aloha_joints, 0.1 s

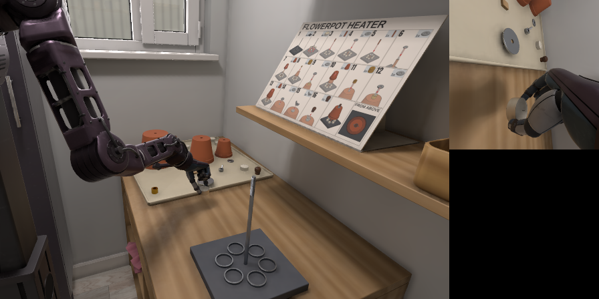R joints -27 13 39 95 -9 -51 14, 171 -529 857, -33 -32 -89, 71 -70 -2, 21, tips 13 16 104, 13 61 105, 5 38 53, -9 35 47, -18 35 43. Torso joints 851. Base. Camera -616 -311 1319, 87 -32 -37, -33 -94 5
[-0.465, 0.231, 0.680, 1.653, -0.151, -0.883, 0.237, 0.26, 0.013, 0.016, 0.104, 0.013, 0.061, 0.105, 0.005, 0.038, 0.053, -0.009, 0.035, 0.047, -0.018, 0.035, 0.043, 0.851, 0.000, 0.000, 0.000]

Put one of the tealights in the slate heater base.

[-0.482, 0.205, 0.765, 1.629, -0.183, -0.916, 0.314, 0.07, 0.013, 0.029, 0.102, 0.014, 0.049, 0.103, 0.005, 0.038, 0.053, -0.009, 0.035, 0.047, -0.018, 0.035, 0.043, 0.852, 0.000, 0.000, 0.000]
